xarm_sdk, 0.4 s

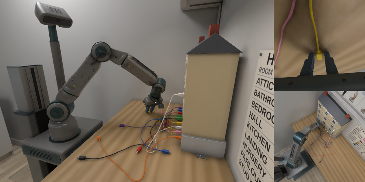R 481 301 898, -34 35 -87, -72 -69 1, 23. Base. Camera 680 -521 1268, -31 91 -26, 95 32 -2
arm.set_servo_cartesian([481.0, 300.6, 898.0, 179.4, 29.3, -46.7])
arm.set_gripper_position(176)
base.move(0.0, 0.0, 0.0)

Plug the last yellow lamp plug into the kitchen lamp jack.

arm.set_servo_cartesian([481.4, 300.1, 898.2, 179.4, 29.3, -46.7])
arm.set_gripper_position(0)
